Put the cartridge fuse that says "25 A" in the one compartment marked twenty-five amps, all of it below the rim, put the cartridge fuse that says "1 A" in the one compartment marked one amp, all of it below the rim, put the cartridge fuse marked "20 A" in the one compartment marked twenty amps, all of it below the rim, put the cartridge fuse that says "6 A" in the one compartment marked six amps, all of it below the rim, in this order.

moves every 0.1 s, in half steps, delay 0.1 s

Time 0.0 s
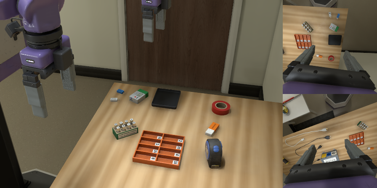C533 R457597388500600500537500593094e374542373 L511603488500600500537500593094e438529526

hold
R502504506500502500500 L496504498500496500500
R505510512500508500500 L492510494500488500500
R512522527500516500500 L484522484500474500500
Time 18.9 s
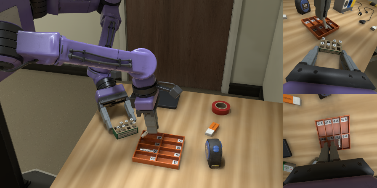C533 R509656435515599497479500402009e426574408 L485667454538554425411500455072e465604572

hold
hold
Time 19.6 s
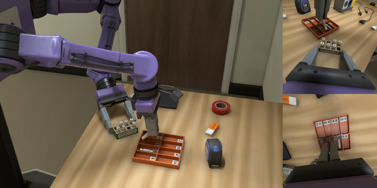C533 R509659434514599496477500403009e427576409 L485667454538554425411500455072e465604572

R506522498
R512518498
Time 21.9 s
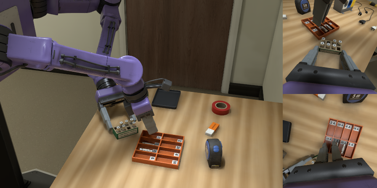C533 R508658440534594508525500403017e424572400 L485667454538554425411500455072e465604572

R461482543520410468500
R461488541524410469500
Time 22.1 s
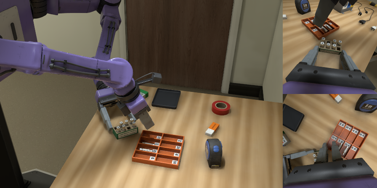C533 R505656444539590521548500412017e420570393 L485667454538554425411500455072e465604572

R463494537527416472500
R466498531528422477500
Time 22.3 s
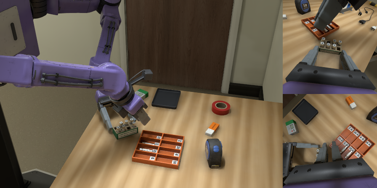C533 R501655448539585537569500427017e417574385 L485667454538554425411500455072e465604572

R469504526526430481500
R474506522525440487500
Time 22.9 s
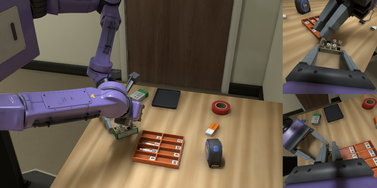C533 R495656453524571566594500467017e412594375 L485667454538554425411500455072e465604572

R498500501
hold
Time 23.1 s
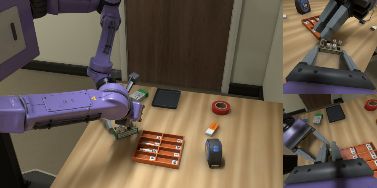C533 R495656453522571567595500469017e412596376 L485667454538554425411500455072e465604572

hold
R499510498
R499520498
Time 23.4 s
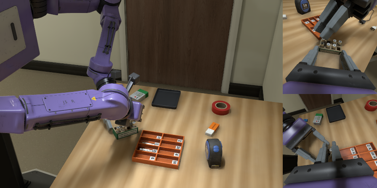C533 R495656453522570568595500469017e412596375 L485667454538554425411500455072e465604572

R499524498
R500520500
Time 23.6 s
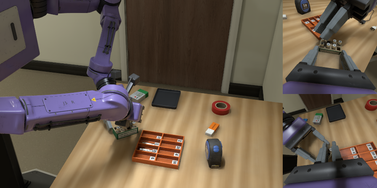C533 R495657453522570568595500469017e412597376 L485667454538554425411500455072e465604572

hold
R500506500
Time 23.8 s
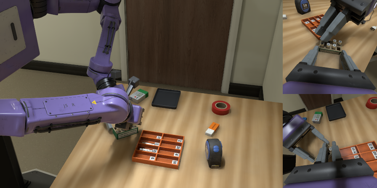C533 R495659453522570568595500469017e412598376 L485667454538554425411500455072e465604572

R500502500
R500502500500500500483
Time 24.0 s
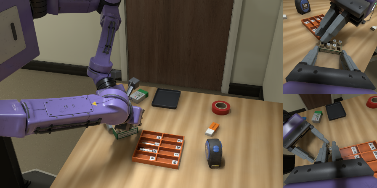C533 R495660453522570568595500469017e413598376 L485667454538554425411500455072e465604572

hold
R500500500
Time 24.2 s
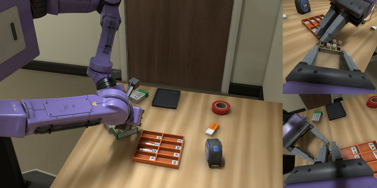C533 R495660453522570568595500469010e413598376 L485667454538554425411500455072e465604572

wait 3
R500492500
R500484500
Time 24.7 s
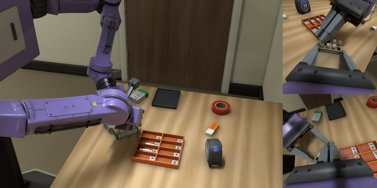C533 R495660453522570568595500469009e413598376 L485667454538554425411500455072e465604572

R500468500
R500456500
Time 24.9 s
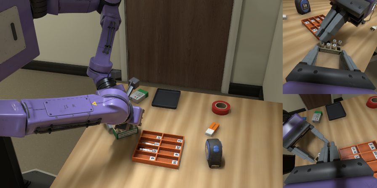C533 R495659453522571567595500469009e412598376 L485667454538554425411500455072e465604572

R502446499500502500500
R505446496497508500500
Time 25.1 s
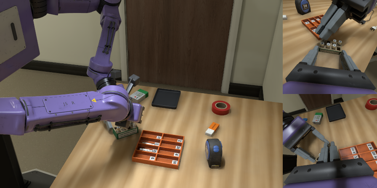C533 R495656453522570568595500469009e412596375 L485667454538554425411500455072e465604572

R514456491494522502500e497452497
R524466485493536504500e496444498
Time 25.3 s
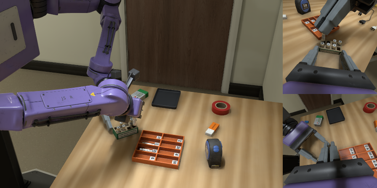C533 R495652453523571567595500468009e412594375 L485667454538554425411500454072e465604572

R536482475490554506500
R545494467486570509500
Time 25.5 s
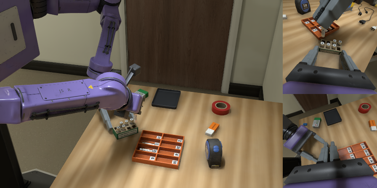C533 R497648452527572563592500460009e412589375 L485667454538554425411500454072e465604572

R556506461486584512500
R560512457485592513500
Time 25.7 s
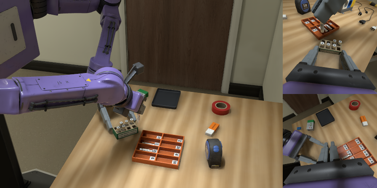C533 R500648449536575555583501445009e412584376 L485667454538554425411500454072e465604572

R565516450487600516500
R566516445487602519500
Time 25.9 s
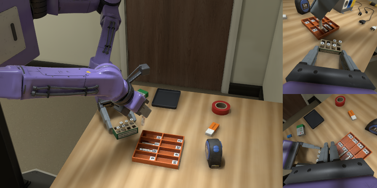C533 R505649446545579542567501426009e414576380 L485667454538554425411500454072e465604572

R563516444490602519500
R560516447493596519500
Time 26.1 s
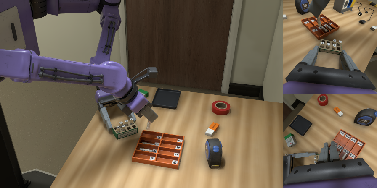C533 R510650442550582526544502410009e417570388 L485667454538554425411500455072e465604572

R552516453496586517500
R545516460497576515500
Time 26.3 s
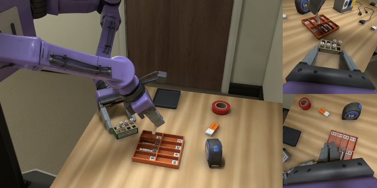C533 R515652438550586510518501402009e421568396 L485667454538554425411500455072e465604572

R532514470499558511500
R523510481499542508500
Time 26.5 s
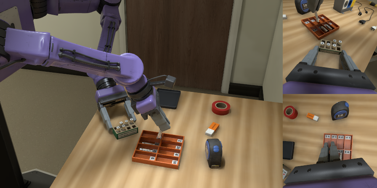C533 R519653434547588499496501400009e424570403 L485667454538554425411500455072e465604572

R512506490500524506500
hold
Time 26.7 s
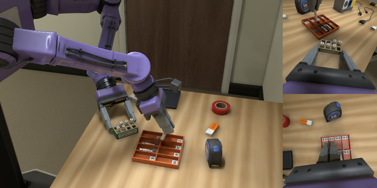C533 R521654432544589492482500402009e425572407 L485667454538554425411500455072e465604572

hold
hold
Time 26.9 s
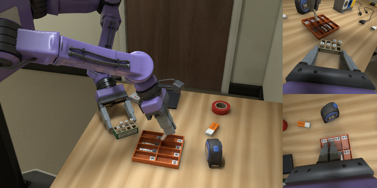C533 R522654432543590490477500403009e426573408 L485667454538554425411500455072e465604572

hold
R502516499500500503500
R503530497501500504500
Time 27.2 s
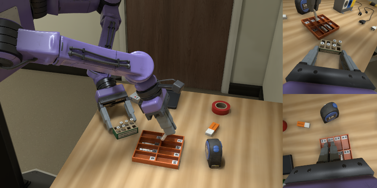C533 R522654431543590490477500403009e426573409 L485667454538554425411500455072e465604572

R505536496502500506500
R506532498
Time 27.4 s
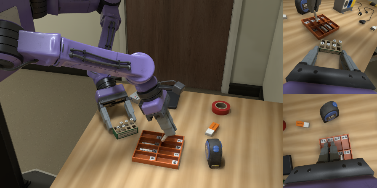C533 R522656431542590490477500403009e427575409 L485667454538554425411500454072e465604572

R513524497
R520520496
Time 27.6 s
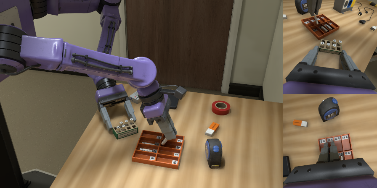C533 R523659431540591491477500403009e427578409 L485667454538554425411500455072e465604572

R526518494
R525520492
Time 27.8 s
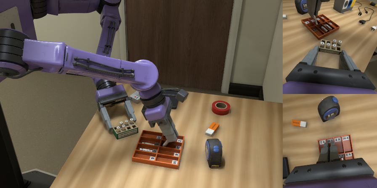C533 R524661431540591491477500403009e428580410 L485667454538554425411500455072e465604572

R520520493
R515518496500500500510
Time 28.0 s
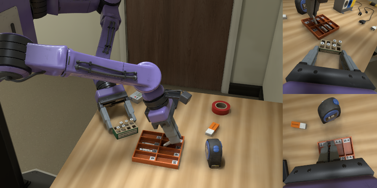C533 R526662430540591491477500403009e429583412 L485667454538554425411500455072e465604572

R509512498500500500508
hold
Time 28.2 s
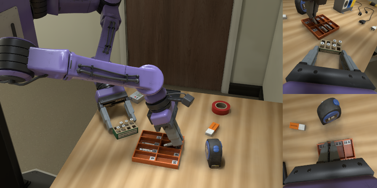C533 R528664430540591491477500403016e429586413 L485667454538554425411500455072e465604572

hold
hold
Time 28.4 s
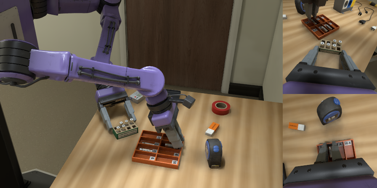C533 R528665430540591491477500403017e430587414 L485667454538554425411500455072e465604572

hold
hold
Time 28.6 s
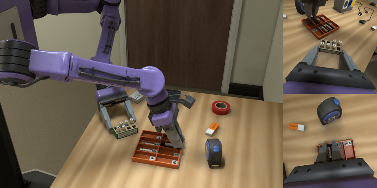C533 R528664430540591491477500403017e430588414 L485667454538554425411500455072e465604572

hold
R498496501500498500500
R495492504499494498500
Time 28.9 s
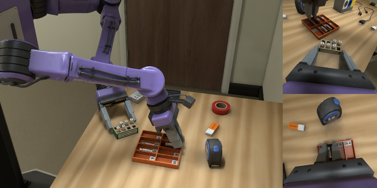C533 R528665430540591491477500403017e430588414 L485667454538554425411500455072e465604572

R488486510499484496500
R479480518499472493500e489448465
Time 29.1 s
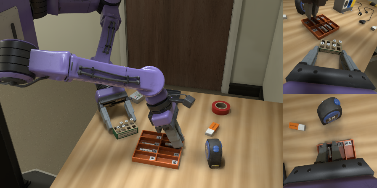C533 R528664430540591491478500402017e429587413 L485667454538554425411500455072e465604572

R465474530499456490500
R456470537500442487500
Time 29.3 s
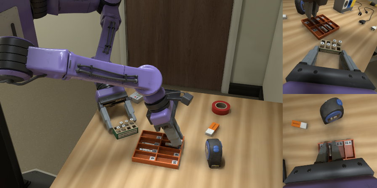C533 R527663431542590493484500401017e429583411 L485667454538554425411500455072e465604572

R443468548501430483500
R436468554503422482500
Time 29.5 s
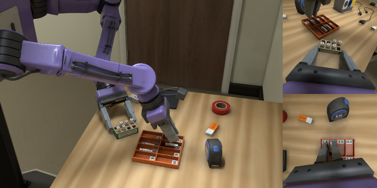C533 R524661434546589499498500400017e427578406 L485667454538554425411500455072e465604572

R428472558506416479500
R425478560509412479500
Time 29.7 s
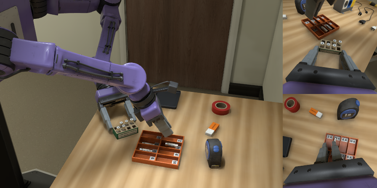C533 R519658438549587509519500402017e424573400 L485667454538554425411500455072e465604572

R425484560513410481500
R425490557514410483500
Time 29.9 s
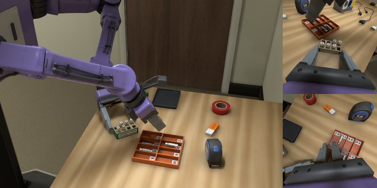C533 R513656443550583523542500409017e420573392 L485667454538554425411500455072e465604572

R429494552516414484500
R434500545515418487500
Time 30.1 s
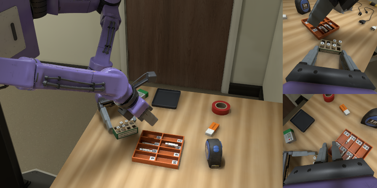C533 R507655448546580538563500423017e417577384 L485667454538554425411500455072e465604572

R440504540515428490500
R449506535515438493500
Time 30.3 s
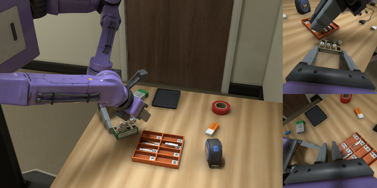C533 R501655452539577551579500439017e415584379 L485667454538554425411500455072e465604572

R461506528513452494500
R471506519510466497500
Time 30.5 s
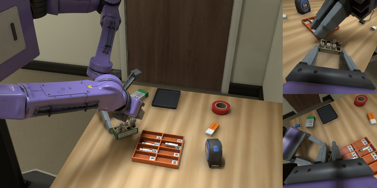C533 R496655455531574560589500455017e413590376 L485667454538554425411500455072e465604572

R485504510506480498500
hold
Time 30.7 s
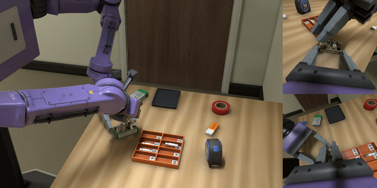C533 R494656456525571565594500465017e413594376 L485667454538554425411500455072e465604572

hold
hold
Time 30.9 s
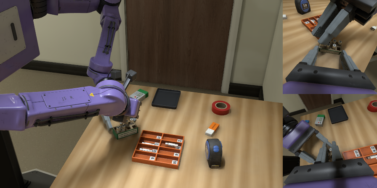C533 R493656457522571567595500469017e413595376 L485667454538554425411500455072e465604572

hold
R499510498
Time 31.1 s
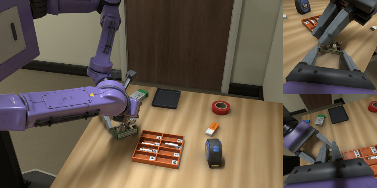C533 R493656457522571567595500469017e413595376 L485667454538554425411500455072e465604572

R499520498
R499524498
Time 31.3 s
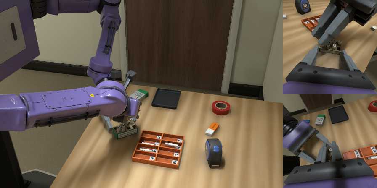C533 R493657457522571567595500469017e413595376 L485667454538554425411500455072e465604572

R500522500
hold
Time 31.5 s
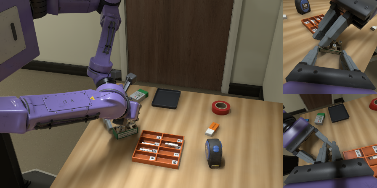C533 R493659457522571567595500469017e413597376 L485667454538554425411500455072e465604572

hold
hold
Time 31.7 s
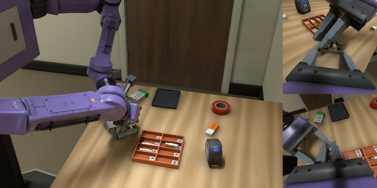C533 R493660457522571567595500469017e413597376 L485667454538554425411500455072e465604572

R500500500500500500483
hold
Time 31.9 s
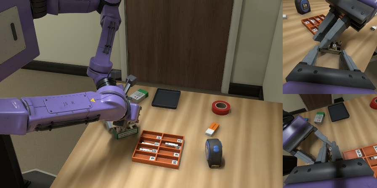C533 R493660457522571567595500469017e413598376 L485667454538554425411500455072e465604572

R500500500
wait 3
R500492500
R500484500
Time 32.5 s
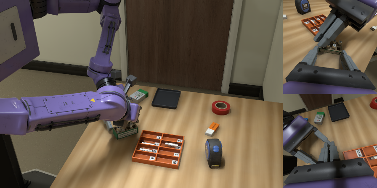C533 R493660457522571567595500469009e413598376 L485667454538554425411500454072e465604572

R500468500
R500456500
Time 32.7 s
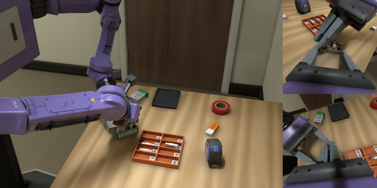C533 R493659457522571567595500469009e413597376 L485667454538554425411500455072e465604572

R500446497498502501500
R500446494497506503500
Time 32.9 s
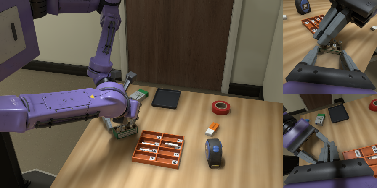C533 R493656457522571567595500469009e413596376 L485667454538554425411501454072e465604572

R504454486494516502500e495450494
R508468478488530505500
